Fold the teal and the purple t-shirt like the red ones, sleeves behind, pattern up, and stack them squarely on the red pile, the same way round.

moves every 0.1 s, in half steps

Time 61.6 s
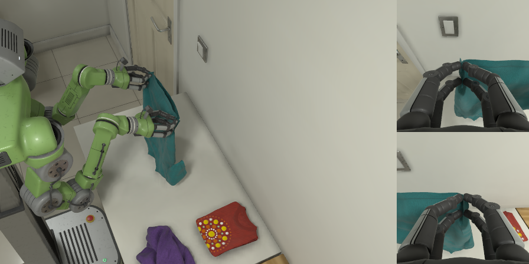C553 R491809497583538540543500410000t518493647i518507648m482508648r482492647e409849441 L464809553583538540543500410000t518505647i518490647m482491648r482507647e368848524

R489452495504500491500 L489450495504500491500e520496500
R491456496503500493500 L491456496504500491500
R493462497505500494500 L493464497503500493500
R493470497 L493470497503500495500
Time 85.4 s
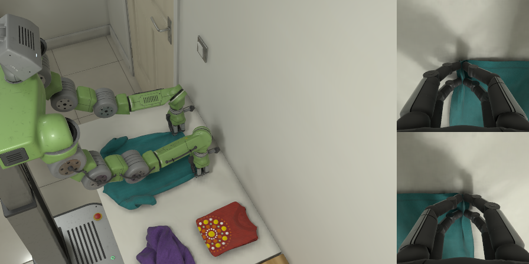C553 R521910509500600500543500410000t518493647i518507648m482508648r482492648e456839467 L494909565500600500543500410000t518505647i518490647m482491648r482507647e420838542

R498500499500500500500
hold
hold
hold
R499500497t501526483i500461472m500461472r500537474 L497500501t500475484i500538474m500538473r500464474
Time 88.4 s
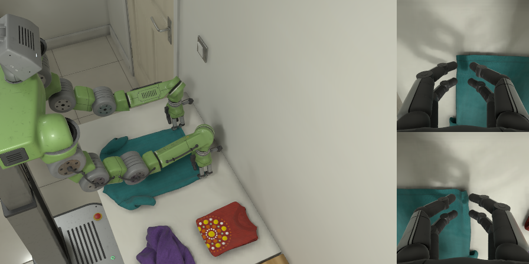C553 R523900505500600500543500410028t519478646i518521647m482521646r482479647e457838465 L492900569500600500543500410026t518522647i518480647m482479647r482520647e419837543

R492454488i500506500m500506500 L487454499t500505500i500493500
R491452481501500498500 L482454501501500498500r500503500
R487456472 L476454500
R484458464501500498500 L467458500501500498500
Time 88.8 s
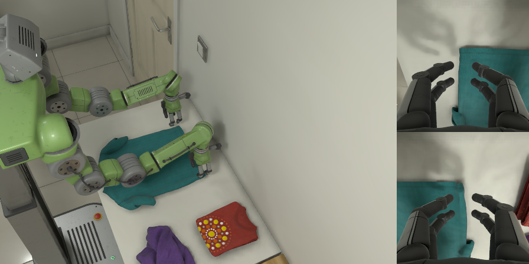C553 R521891501502600501543500410034t519475646i518525646m482525646r482475647e454838462 L489891569502600501543500410034t518525647i518475647m482475647r482525647e415837543

R483460457502500496500 L461458499502500496500
R480462449502500496500 L453462501502500496500
R476464443502500496500 L449464501502500496500
R474468433503500495500 L443468500503500495500
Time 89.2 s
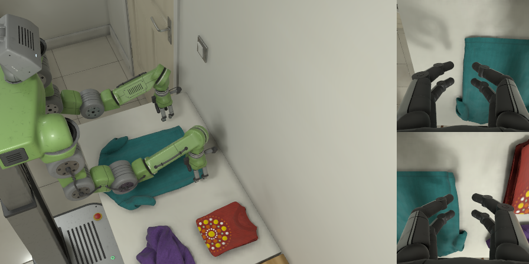C553 R517883490505600503543501410034t519475646i518525646m482525646r482475647e448840456 L479883569506600502543500410034t518525647i518475647m482475647r482525647e407839541

R472472427501500494500 L436472499504500495500
R469476420501500494500 L429476500504500495500
R467478414503500495500 L425480501503500495500
R466484412503500495500e444500459 L423484500503500493500e463508490
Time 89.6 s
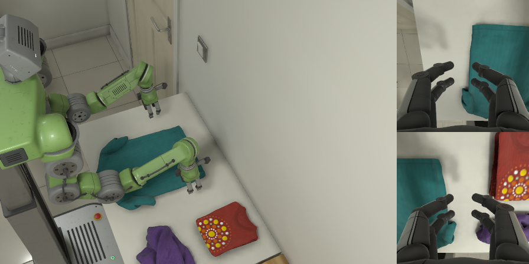C553 R511878473510599506543501410034t519475646i518525646m482525646r482475647e437842447 L464878569511599505543500410034t518525647i518475647m482475647r482525647e393842537

R467488414503500493500e468498479 L425488501503500493500e433514478
R471494425501500494500e452504471 L431494501503500493500e460508486
R474498437501500494500 L443498500
R482498454e476502489 L460500501503500497500e464502483
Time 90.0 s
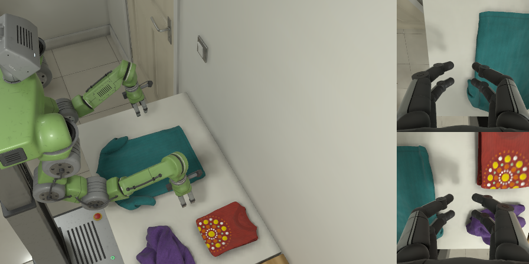C553 R505876458515599507543500410034t519475646i518525646m482525646r482475647e426843440 L451876570515599507543499410034t518525647i518475647m482475647r482525647e381845533

R489500471501500498500e484502492 L473502501e480498491
R494502484e493502497 L487500500e487498494
L494500499
R498498499
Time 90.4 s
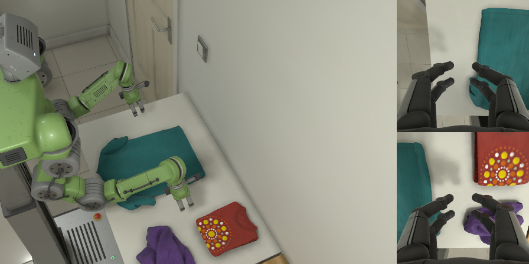C553 R504877455515599508543500410034t519475646i518525646m482525646r482475647e424843439 L449876570515599508543500410034t518525647i518475647m482475647r482525647e377845531

hold
Ri500499500m500499500r500502500 Lt500501500
Rt500501500i500497499m500497499r500504499 L499500497i500499500m500499500r500501500
R501500498t500499500i500499500m500500501r500501500 L499500493
R505500498t500502500i500497500m500497500r500504499 L500498485
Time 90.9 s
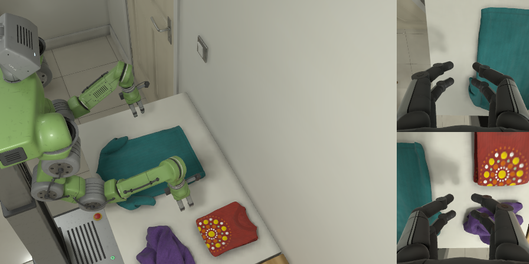C553 R505877455515599508543500410032t519475646i518524646m482524647r482477646e424843439 L449877569515599508543500410035t518525647i518474647m482474647r482526647e377845531

R509500495t500507498i500490497m500490497r500511497 L500498476499500502500
R511500494t500501500i500499500m500499500r500499500 L501500465498500504500
R514500493t500499501i500502501r500496501 L502502457497500505500
R519500493 L502502448497500505500
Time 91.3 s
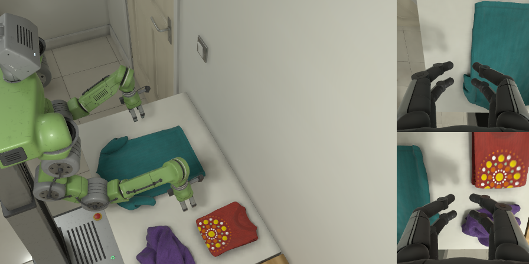C553 R508877454515599508543500410028t519477646i518521646m482522646r482478646e427843439 L450877561512599507543501410035t518525647i518474647m482474647r482526647e376844530

R521502492 L504502440496500505500
R524504491 L503504431496500505500
R527504490 L504506425497500505500
R527502490 L504508420497500505500
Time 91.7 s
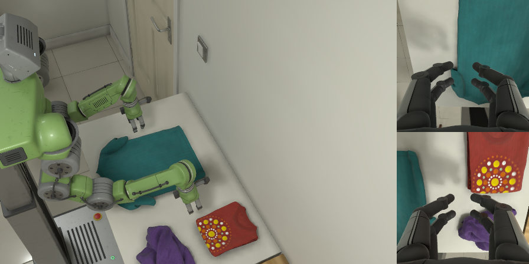C553 R513878452515599508544500410030t519477647i518522647m482523647r482477646e431843439 L451878546509599505543501410035t518525647i518474647m482474647r482526647e375844528

R526502492 L505508418495500506500
R526504492 L503510418495500506500
R526504492 L504512420496500505500
R523502493 L502514419496500505500
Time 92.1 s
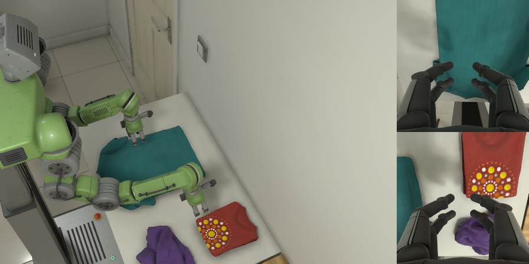C553 R519879450515599508543500410030t519477647i518522647m482523647r482477646e436842439 L452881529504600503543501410035t518525647i518474647m482474647r482526647e376844526

R523502493 L503514422496500505500
R523504493 L503514422
R520504494 L501516421497500503500
R520502496 L501516421497500503500
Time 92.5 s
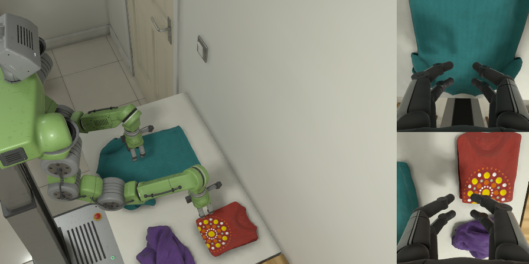C553 R524880449515599508543500410030t519477647i518522647m482523647r482477646e441841439 L452884512501600501543501410035t518525647i518474647m482474647r482526647e379846524

R519504498 L502518424
R519504498 L502518424497500501500
R519504498 L500518423
R516504499 L500518423
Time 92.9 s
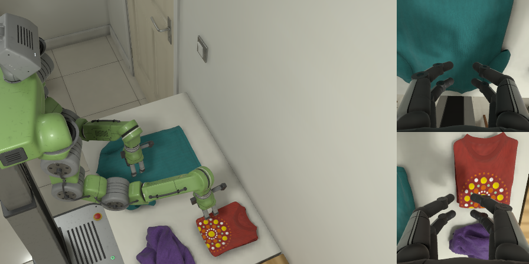C553 R529881448515599508543500410030t519477647i518522647m482523647r482477646e445841439 L453888496500600501543501410035t518525647i518474647m482474647r482526647e383848521

R516504499 L501520421
R518504499 L502522415
R518506499 L500526410
R515506500 L499530411
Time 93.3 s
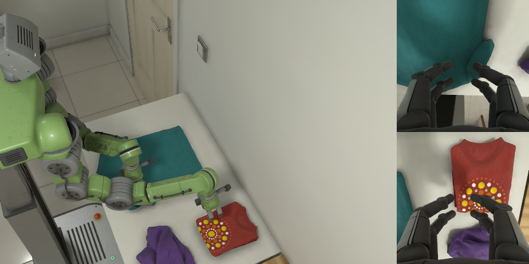C553 R533883448515599508544500410030t519477647i518522647m482523647r482477646e448840439 L454894477500600501543501410035t518525647i518474647m482474647r482526647e388850515

R513506501 L497534420
R510502502 L500536438
R506502501 L499538460
L498536479
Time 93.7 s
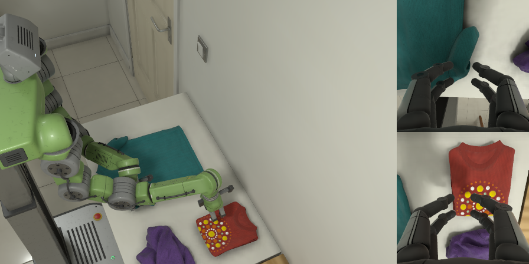C553 R536884448515599508544500410030t519477647i518522647m482523647r482477646e451840439 L454902465500600501543501410036t518526647i518474647m482474647r482526647e392851509

L497536492
L498534499
L497530503
L498522504
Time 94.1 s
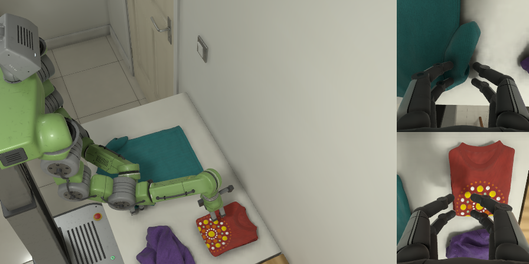C553 R535884448515599508543500410030t519477647i518522647m482523647r482477646e451840439 L454909465500600500543500410036t518526647i518474647m482474647r482526647e391852509

L499516502500500500500
hold
L497502501
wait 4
Lm500500499
R497498503
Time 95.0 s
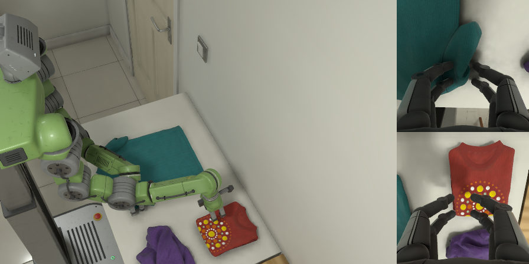C553 R535884448515599508543500410030t519477647i518522647m482523647r482477646e451840439 L454910465500600500543500410035t518526647i518474646m482474646r482526647e391852509

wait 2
Lm500500501
Lt500498500r500499500
Lt500494500i500504501m500504501r500495500
L497502503i500504500
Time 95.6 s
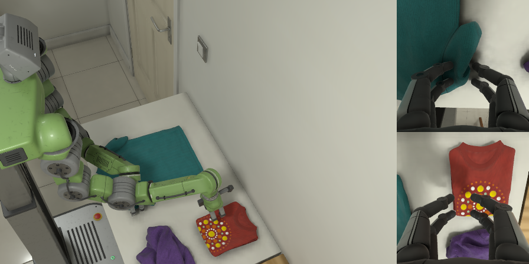C553 R535884448515599508543500410030t519477647i518522647m482523647r482477646e450840439 L454910465500600500543500410033t518523647i518475647m482474647r482525647e391852509

L496502505t500494500i500505500m500505500r500495500
L495502506t500494500i500505500m500505500r500495500
L495502506t500494500i500505500m500505500r500495500
L495502506t500494500i500505500m500505500r500495500
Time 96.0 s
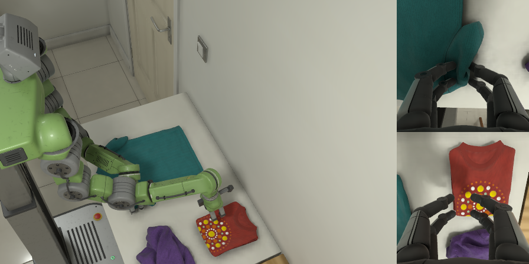C553 R535884448515599508543500410030t519477647i518522647m482523647r482477646e450840439 L454910465500600500543500410019t518515647i518480647m482480646r482518647e391853510

L493502506t500494500i500505500m500505500r500495500
L493502506t500494500i500505500m500505500r500495500
L495502506t500494499i500505500m500504500r500494499
L495502506t500494499i500505500m500504500r500494499
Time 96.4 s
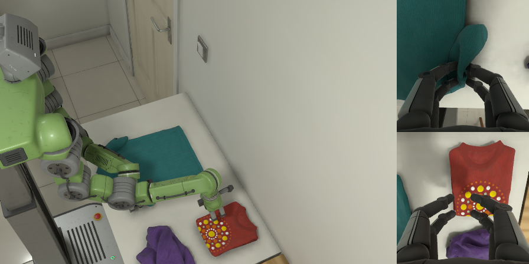C553 R535884448515599508543500410030t519477647i518522647m482523647r482477646e450840439 L453910467500600500543500410007t518508647i518485646m482485646r482513647e390853510

L495502506t500494500i500504500m500504500r500495500
L495502506i500505500m500504500r500496500
Lt500494499i500505500m500504500r500495500
L493504506t500498499i500506500m500504500r500495500
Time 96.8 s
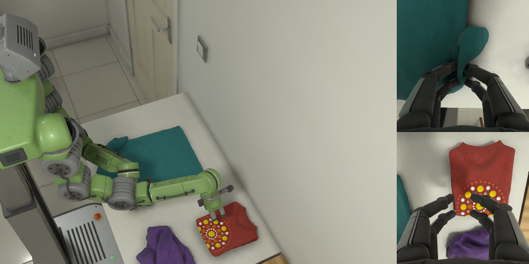C553 R535884448515599508543500410030t519477647i518522647m482523647r482477646e450840439 L453910467500600500543500410003t518506648i518487647m482488647r482508647e389853511

Li500501499m500505500r500494499
Li500501499m500505500r500493499
Lm500506500r500493499
Lt500490495i500512495m500511495r500487494
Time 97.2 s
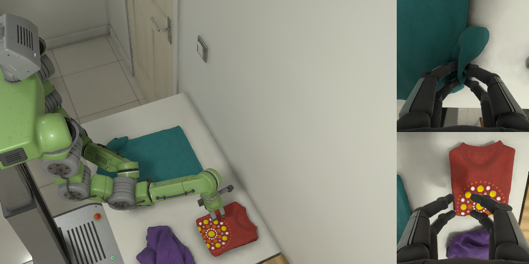C553 R535884448515599508543500410030t519477647i518522647m482523647r482477646e450840439 L453910468500600500543500410003t518506648i518487647m482490648r482507649e389853511

Lt500479488i500528485m500527484r500471482
Lt500470480i500541473m500539472r500459469
Lt500469479i500543471m500541470r500458467
hold
Li500542472m500541471
hold
R499498502 L497502503499500497500
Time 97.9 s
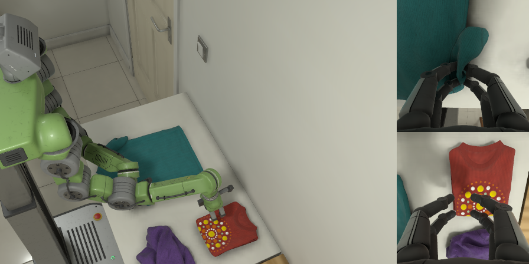C553 R535884448515599508543500410030t519477647i518522647m482523647r482477646e450840439 L453910468500600500543500410001t518504647i518488646m482490647r482506647e389853511

R497498505 L495500502496500494500
R498498508 L494498504493500490500
R497498512499500502500 L494496504491500487500
R495498515 L494494504491498482500
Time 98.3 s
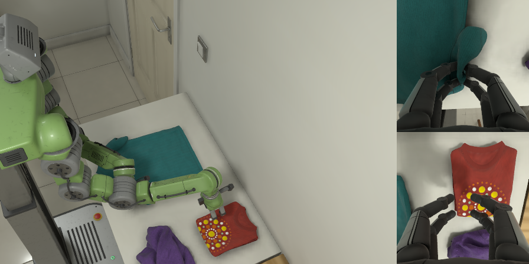C553 R535884450515599507543500410030t519477647i518522647m482523647r482477646e451839440 L452909468508600495543492410001t518504647i518488646m482490647r482506647e385855514

R495500520499500502500 L496492505490498480500
R494502523499500502500 L496490505487498476500
R493504530498500504500 L494490504487498476500
R490506535 L495490502488498479500
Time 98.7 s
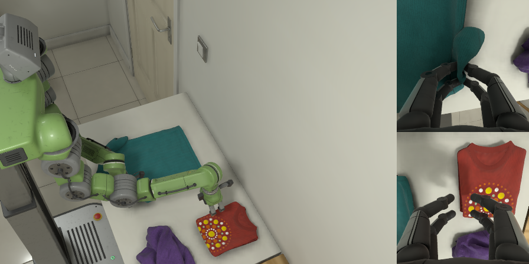C553 R534885455512599507543500410030t519477647i518522647m482523647r482477646e451839442 L452907468524596487542477412001t518504647i518488646m482490647r482506647e376857520

R491506538497500503500 L495492502489498482500
R490508540 L497494503490498484500
R489508548498500504500 L497496503492498490500
R485510557499500506500 L497498503494498493500
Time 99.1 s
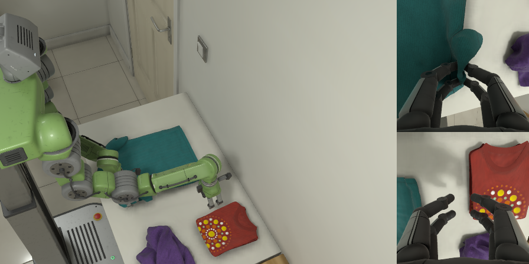C553 R532887465510599505543500410030t519477647i518522647m482523647r482477646e452839445 L452906469533592481541468415001t518505647i518488646m482490646r482506647e369858525

R483510569497500505500 L497498501495498491500
R481512579497500505500 L497498501495498491500
R475516588497500505500 L497496503496498494500
R475516592497500505500 L497496503496498494500
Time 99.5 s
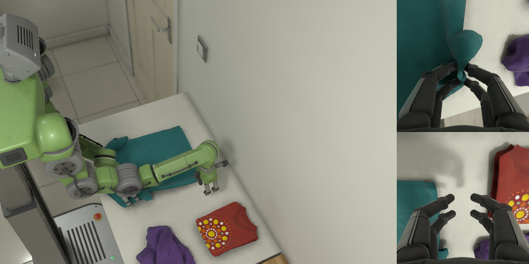C553 R528891482505600502543500410030t519477647i518522647m482523647r482477646e453838452 L452906469538590479541463416001t518505647i518488646m482490646r482506647e366858527

R474520589497500505500 L497498503496498494500
R478520587497500505500 L497500501496500494500
R479524578500500504500 L497500501497500497500
R481528566500500504500
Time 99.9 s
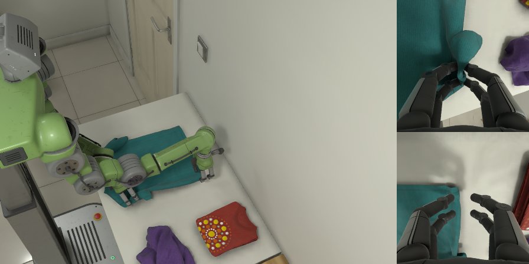C553 R524896499501600500543500410030t519477647i518522647m482523647r482477646e455836461 L452906469541588477540460417001t518505647i518488646m482490646r482506647e364859528

R484530548 L498498499499498497500
R489530533499500502500 L498498499
R492534516
R496538505
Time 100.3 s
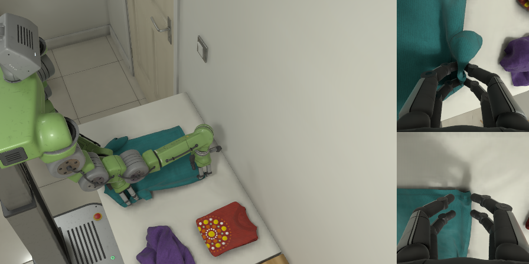C553 R522903505499600499543500410030t519477647i518522647m482523647r482477646e457836465 L452906469542588477540460418001t518505647i518488646m482490646r482506647e364859529

R498538499
R498534499
R498526499
R498516499
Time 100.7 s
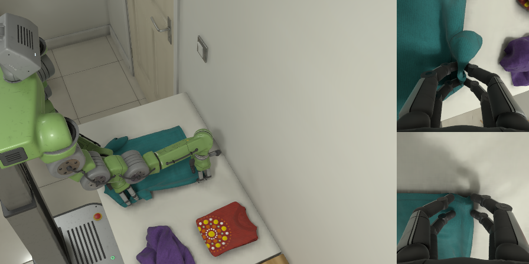C553 R522910505500600500543500410029t519477647i518522647m482523647r482477646e457837465 L452906469542588477540460418001t518505647i518488646m482490646r482506647e364859529

R498506499
hold
hold
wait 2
Rt500504500i500496500m500496500r500503500
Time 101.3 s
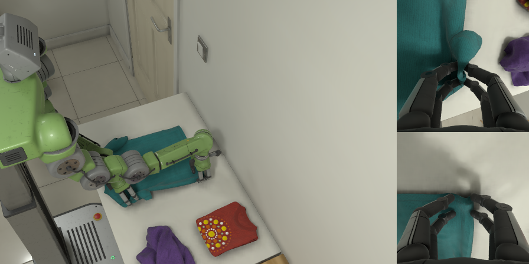C553 R522910505500600500543500410029t519478647i518522647m482523647r482477646e457837465 L452906469542588477540460418001t518505647i518488646m482490646r482506647e364859529

R497502501t500505500i500495500m500495500r500504500
R497502503t500505500i500495500m500495500r500504500
R494502504t500505500i500495500m500495500r500504500
R494502504t500505500i500495500m500495500r500504500
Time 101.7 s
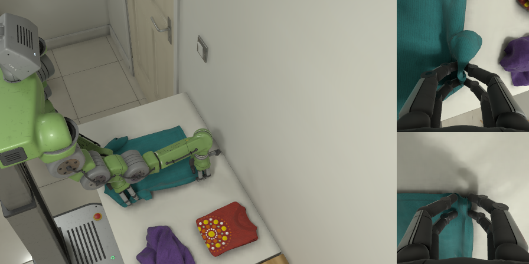C553 R522910506500600500543500410017t519484646i518516647m482517647r482482646e457837466 L452906469542588477540460418001t518505647i518488646m482490646r482506647e364859529

R495502502t500505500i500495500m500495500r500504501
R495502502t500505500i500495500m500495500r500504501
R494502504t500505500i500495500m500495500r500504500
R494502504t500505500i500495500m500495500r500505500
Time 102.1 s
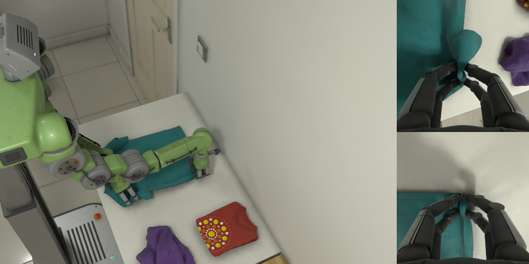C553 R522910508500600500543500410005t519490647i518511647m482511647r482487646e457837466 L452906469542588477540460418001t518505647i518488646m482490646r482506647e364859529

R495502502t500505500i500494500m500495500r500505500
R495502502t500505500i500494500m500495500r500505500
R495502502t500506500i500493500m500494500r500505500
Rt500506499i500492498m500493499r500506499
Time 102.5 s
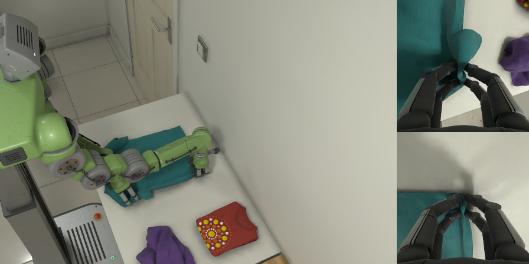C553 R521910508500600500543500410001t519493648i518510649m482509648r482490648e457837467 L452906469542588477540460418001t518505647i518488646m482490646r482506647e364859529

Rt500501499i500496498m500492499r500507499
Rm500497499r500505499
Rt500515493i500478489m500481490r500518491
Rt500525486i500464478m500466478r500533479
Rt500533479i500454466m500456467r500542468
Rr500542469
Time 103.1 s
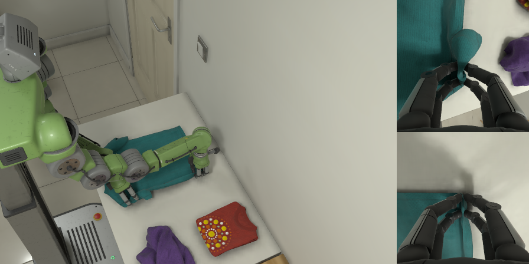C553 R521910508500600500543500410000t519493647i518509648m482507647r482491647e457837467 L452906469542588477540460418001t518505647i518488646m482490646r482506647e364859529

Ri500455466m500458468
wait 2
L497498501
R496500498 L497496501
R496496500498500499500 L497494503
R497492503496500498500 L496490505
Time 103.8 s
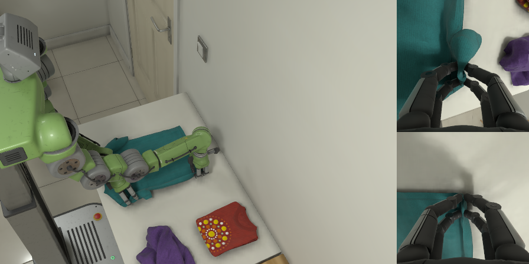C553 R521910508500600500543500410000t519493647i518509648m482507647r482491647e457837467 L452905469542588477540460418001t518505647i518488646m482490646r482506647e363858529

R496486505495500497500 L494488508
R495482506495500497500 L493486510
R494482508495500497500 L491484514
R493480510495500497500 L491484516
